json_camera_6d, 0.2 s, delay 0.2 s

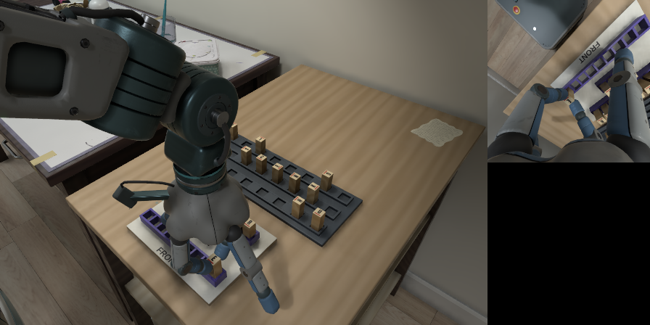R -45 139 512, 3 76 65, 68 -49 55, 11, tips 0 -15 157, 109 0 151, 0 14 157, -108 0 151. Base. Camera 499, -3 -76 -65
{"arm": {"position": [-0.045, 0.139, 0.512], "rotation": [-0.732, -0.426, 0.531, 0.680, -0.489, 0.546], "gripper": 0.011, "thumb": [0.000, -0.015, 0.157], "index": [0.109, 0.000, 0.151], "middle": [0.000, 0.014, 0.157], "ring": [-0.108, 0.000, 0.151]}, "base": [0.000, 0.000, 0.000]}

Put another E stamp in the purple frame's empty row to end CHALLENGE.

{"arm": {"position": [-0.044, 0.145, 0.516], "rotation": [-0.731, -0.427, 0.533, 0.682, -0.490, 0.543], "gripper": 0.000, "thumb": [0.000, -0.014, 0.156], "index": [0.109, 0.000, 0.150], "middle": [0.000, 0.012, 0.155], "ring": [-0.109, 0.000, 0.150]}, "base": [0.000, 0.000, 0.000]}
